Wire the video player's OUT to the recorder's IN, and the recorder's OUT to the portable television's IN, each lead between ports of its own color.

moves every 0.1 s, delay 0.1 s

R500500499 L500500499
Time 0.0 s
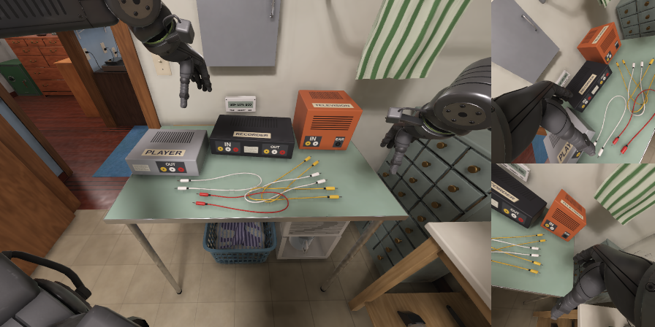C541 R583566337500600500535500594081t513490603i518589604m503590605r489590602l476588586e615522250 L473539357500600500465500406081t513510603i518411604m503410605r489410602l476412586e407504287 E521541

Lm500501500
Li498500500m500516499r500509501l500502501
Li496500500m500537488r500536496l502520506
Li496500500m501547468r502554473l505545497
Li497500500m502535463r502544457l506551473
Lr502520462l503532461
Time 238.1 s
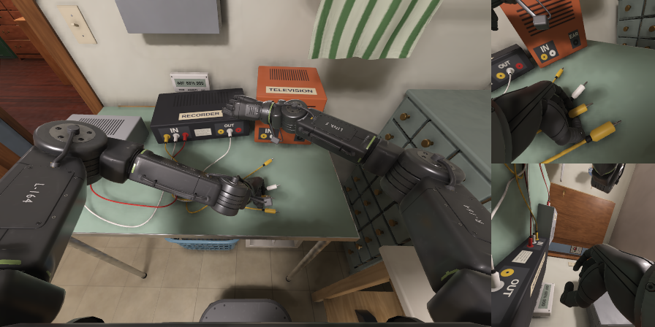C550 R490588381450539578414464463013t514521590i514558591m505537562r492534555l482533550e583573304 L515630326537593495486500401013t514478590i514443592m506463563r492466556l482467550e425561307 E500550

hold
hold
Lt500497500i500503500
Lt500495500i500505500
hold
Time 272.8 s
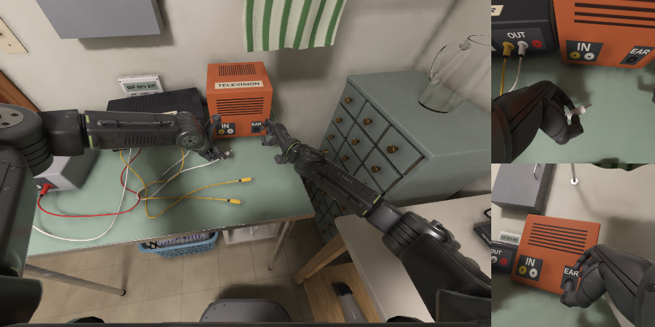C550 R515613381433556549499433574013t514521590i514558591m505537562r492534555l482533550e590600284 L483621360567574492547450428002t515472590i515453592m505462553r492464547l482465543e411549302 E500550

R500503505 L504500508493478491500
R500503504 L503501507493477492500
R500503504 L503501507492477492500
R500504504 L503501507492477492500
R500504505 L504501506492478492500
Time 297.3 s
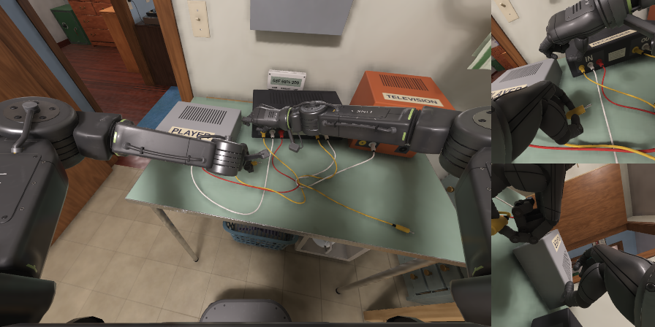C550 R506598373463577551411455504013t514522590i514558591m505537562r492534555l482533550e593550303 L505612344537593507519500402002t515472590i515453591m505462553r491465548l482465543e421550307 E500550

R484500499 L482503485494491494500
R479501499 L476504481492488492500
R476501499 L472505477490485490500
R474501498 L470505475488484490500e468506483
R473500498 L468506474488483490500e468506481
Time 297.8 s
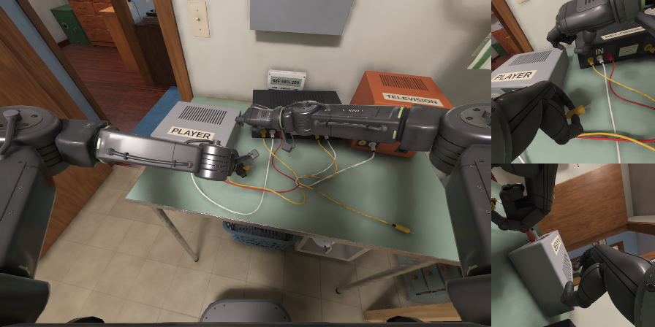C550 R500599373463578551411455504013t514522590i514558591m505537562r492534555l482533550e589550305 L498613339544590504530490405002t515472590i515453591m505462553r491465548l482465543e414552303 E500550

R473500499 L468505474488483490500e468505479
R473500499 L468506475488483489500e466505476
R473500499 L468506477488483489500
R473501498 L468506482488483489500
R472501498 L469506487488483489500
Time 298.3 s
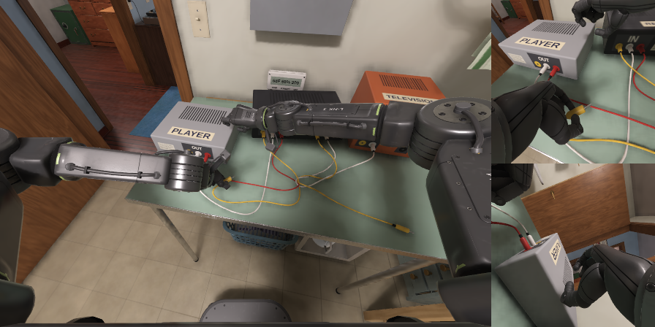C550 R489599373463578551411455504013t514522590i514558591m505537562r492534555l482533550e582550309 L486615328557582502548469418002t515472590i515453591m505462553r491465548l482465543e400555294 E500550

R473501499 L469506493488483489500
R473500499500501500500 L469506498488484489500
R473500499 L469505505488484490500
R473500498 L469505510487484490500
R473501498 L470505516488483490500t503485492i503514491r500499499
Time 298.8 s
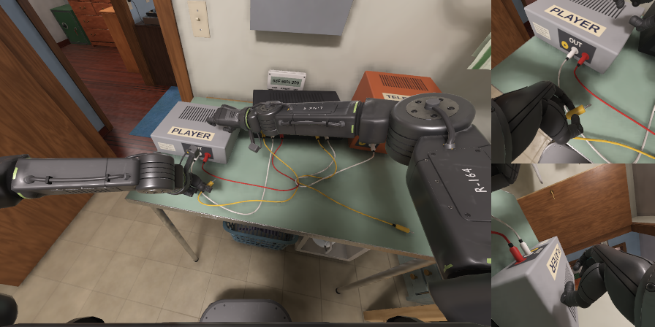C550 R478599373463578551411455505013t514522590i514558591m505537562r492534555l482533550e573550312 L473617326568573504559448438002t515472590i515453591m505462553r491465548l482465543e389556283 E500550

R473501499 L470505520488483489500
R473502499 L470505523488483489500e492498488
R473503499 L470506525488483489500e494498491
R474505499 L473505524489483489500e497499495
R475507499 L476505522489483490500e498500497
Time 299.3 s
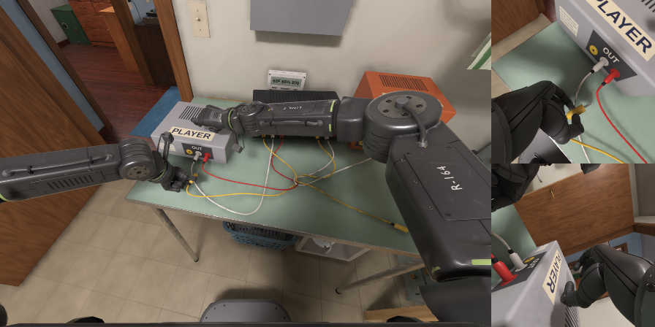C550 R467599373464578551411455505013t514522590i514558591m505537562r492534555l482533550e563550313 L461618334577563509561430464002t516472590i516453591m505462553r492464547l482465543e385556276 E500550

R476511499 L480505519488483490500
R479514500 L483505519489484490500
R484517500 L484506524492488492500
R489518500 L485507531
R493515500 L489507531498497498500
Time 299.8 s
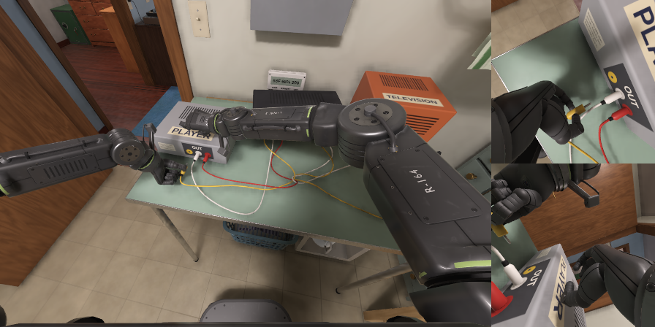C550 R457604373464578551411455505013t514522590i514558591m505537562r492534555l482533550e554554314 L453620343583553518555417489002t516472590i516453591m505462553r492464547l482465543e385557276 E500550

R497512500 L495506526
Rt502500501 L498505516
hold
Rt505498502
R499508501t506497501 L500501501
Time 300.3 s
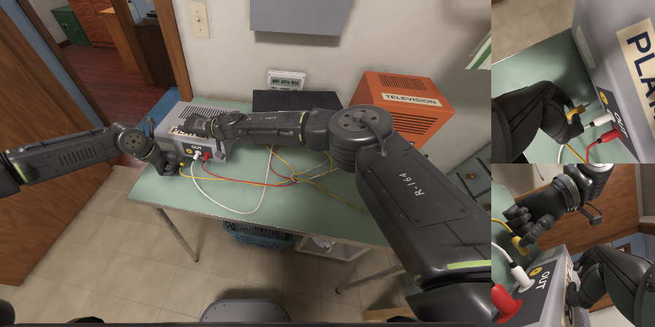C550 R456606373465578552410456505011t510524590i514558591m505537562r492534555l482533550e551557314 L450622353583552519554416492002t516472590i516453591m505462553r492464547l482465543e388559281 E500550

Rt508496501
hold
Rt510495502
hold
Rt512494502
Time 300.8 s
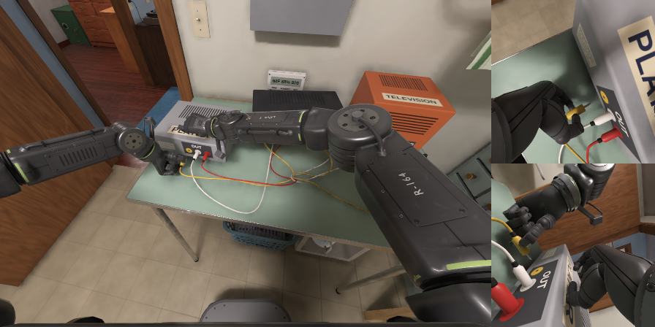C550 R456606374465578552410456505010t510525589i514558591m505537562r492534555l482533550e550556314 L450622353583552520554416492002t516472590i516453591m505462553r492464547l482465543e388559281 E500550

Rt513493502
Rt514492502
hold
Rt515491502
hold
Rt516490502
hold
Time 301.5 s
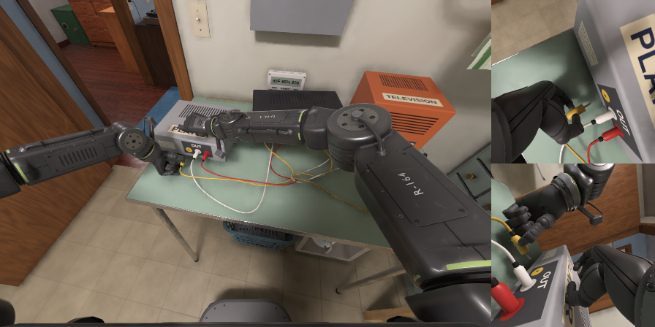C550 R456606374465578552410457504010t511524590i514558591m505537562r492534555l482533550e550556314 L450622353583552520554416492002t516472590i516453591m505462553r492464547l482465543e388559281 E500550

Rt515490501
Rt515490501
hold
Rt515490501
hold
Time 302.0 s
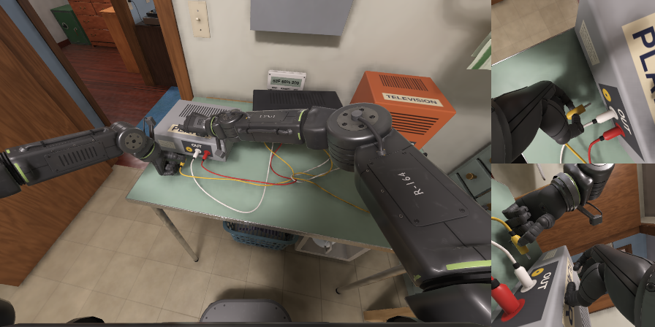C550 R456606374465578552410457504011t511523590i514558591m505537562r492534555l482533550e550556314 L450622353583552520554416492002t516472590i516453591m505462553r492464547l482465543e388559281 E500550

R500505497t515490500
R500498497
R500494497t514491499
R500495498
Rt507495498
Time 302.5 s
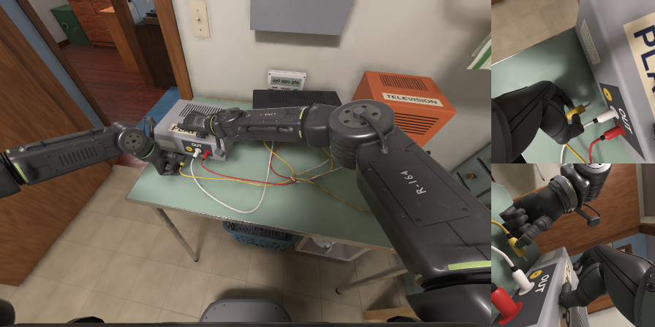C550 R455604373465578551410457504017t519517590i514558591m505537562r492534555l482533550e550554314 L450622353583552520554416492002t516472590i516453591m505462553r492464547l482465543e388559281 E500550

hold
Rt502498499
hold
Rt500498500
Rt499498500
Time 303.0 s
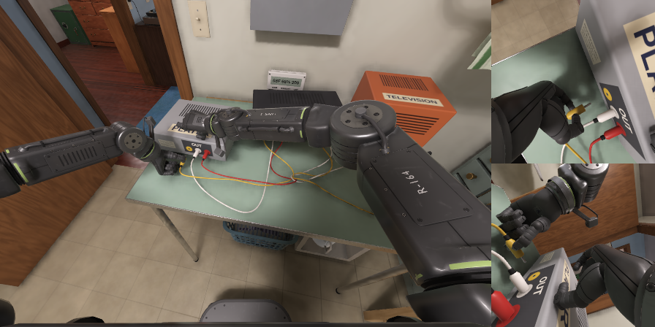C550 R455604373464578551411455504020t522514589i514558591m505537562r492534555l482533550e551555314 L450622353583552520554416492002t516472590i516453591m505462553r492464547l482465543e388559281 E500550

Rt497499500
Rt496499500
Rt496500500
Rt496500500
hold
Rt498504500
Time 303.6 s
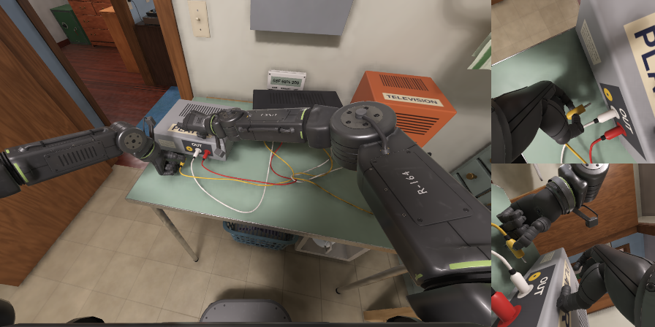C550 R455604373464578551411455505021t517514590i514558591m505537562r492534555l482533550e551555313 L450622353583552520554416492002t516472590i516453591m505462553r492464547l482465543e388559280 E500550

Rt499507500
Rt500506501
Rt499504500
R501500500t499502500 L500501502500501500500t502484492i503515490
R502498505t499501500 L500500511499506501500t502484491i504516489
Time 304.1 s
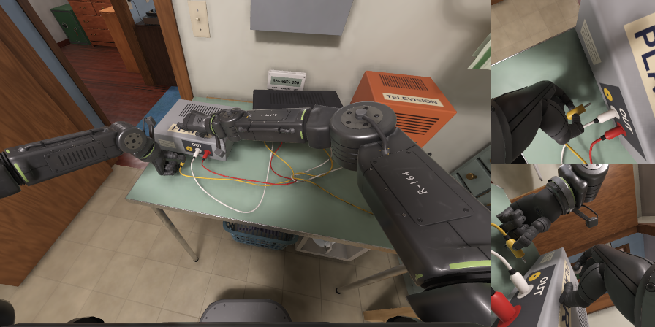C550 R455604373464578551411455505014t515521590i514558591m505537562r492534555l482533550e551555313 L450622353583552520554416492002t516472590i516453591m505462553r492464547l482465543e388559280 E500550

R503496509 L500500519498510501500
R503497508 L502499520
R502498505 L503500518499505500500
L504500514
L504500512
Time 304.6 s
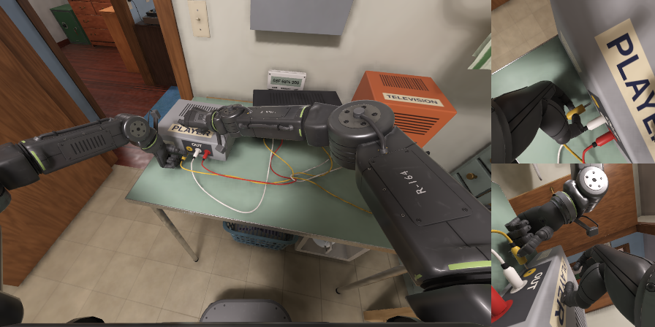C550 R456603376463578551411455505013t514521590i514558591m505537562r492534555l482533550e550554313 L450622360584553511554416489002t516472590i516453591m505462553r492464547l482465543e393560286 E500550

L503500508
hold
hold
hold
hold
hold
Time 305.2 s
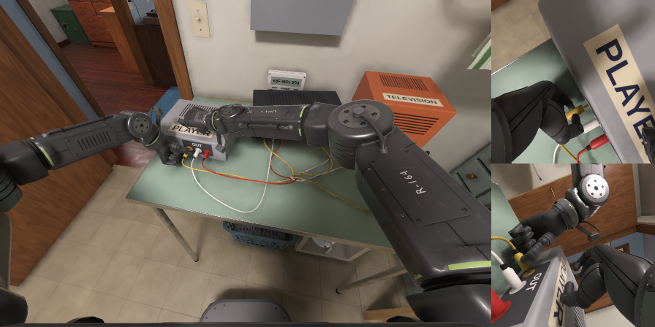C550 R456603376464578551411455505013t514521590i514558591m505537562r492534555l482533550e550554314 L451622362584553511554416489001t515472590i516453591m505462553r492464547l482465543e395560288 E500550

hold
R502501500
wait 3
R501502500
R500505501 Lt502481490i504518487
R500509501 L501500501t503481489
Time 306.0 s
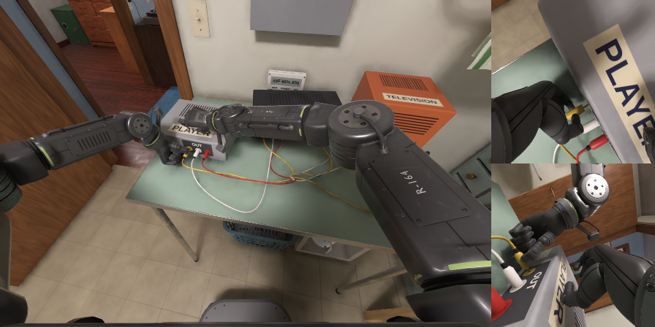C550 R456603376464578551411455505013t514521590i514558591m505537562r492534555l482533550e550555314 L451622362584553511554416489001t515472590i516453591m505462553r492464547l482465543e395560289 E500550

R499511501 L501500503i505518486
R499510501 L502499505499501500500e505496505
L503499506
L503500507
L503500508
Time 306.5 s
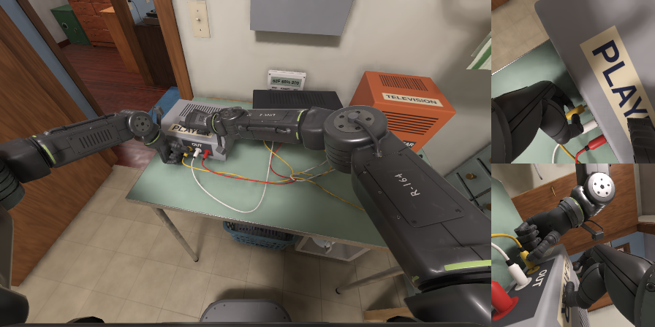C550 R456605377464578552411455505013t513522590i514558591m505537562r492534555l482533550e549557314 L451622364584553510553416489001t516472590i515453591m505462553r492464547l482465543e396560290 E500550

Rt502499501 L503500508
Rt503499501 L503499509
Rt504499501 L504499509
L505499509
Rt505499500 L505499509
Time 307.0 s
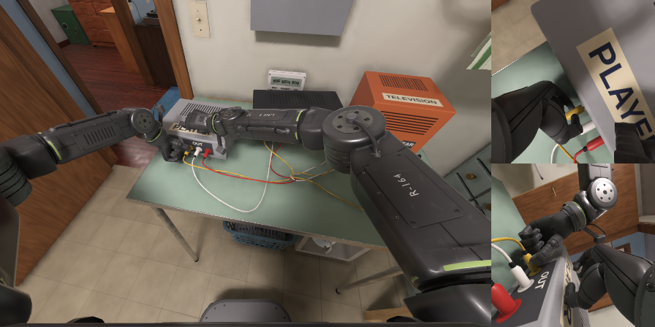C550 R456606378464578552411456504013t511522590i514558591m505537562r492534555l482533550e549557314 L451622366584553509554416489001t514471590i515453591m505462553r492464547l482465543e398560292 E500550

R501504500t506499500 L504499508
hold
Rt507499501
Rt507498501
hold
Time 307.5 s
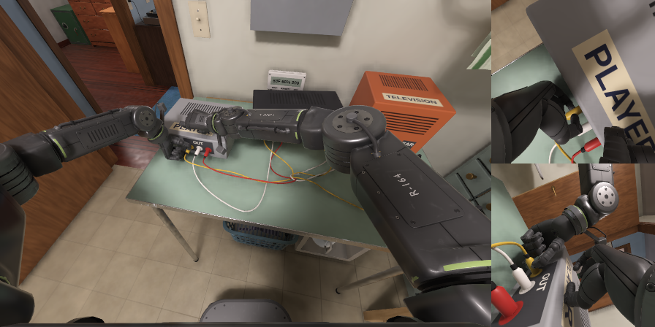C550 R456606378464578552410456504012t512523590i514558591m505537562r492534555l482533550e549557314 L452622368584553509553416489001t514471589i515452591m505462553r492464547l482465543e400560293 E500550

Rt508498501
Rt508497501
R500503498 Lt502487494i503514491
R501500497t509497500 L502499499t501496499i501505498
R501496497 L501499498t500501500i500499500
R502492496 Lt500501500
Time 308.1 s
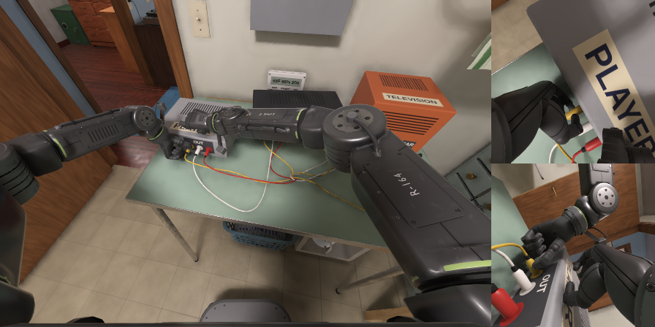C550 R456605377464578551410456504012t514522591i514558591m505537562r492534555l482533550e549556313 L452622368585553510553416489002t515472590i515452591m505462553r492464547l482465543e400560293 E500550

R502490496 Lt500502499i500499499
R502489497t502498500 L501500497t500502499i500499499
R501490498t495500500 Lt499507501i499493499m500500502r500500501l500500501
R501493499t494501500 Lt500505501i499492500m500501505r500501503
R501495499t494502500 Lt500503501m500500505l500502505
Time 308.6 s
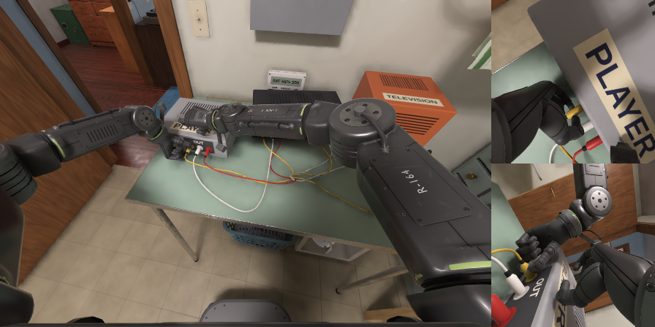C550 R456602376464578551411455505015t520520590i514558591m505537562r492534555l482533550e550553313 L452621367585553509553416489008t514475590i515448591m505462553r492464547l482465543e399560292 E500550

Li500498500m500500505r500502505l500501503
Lm500500505r500500503
Li500501500r500500503l501500501
Lr500500502
Ll500500501
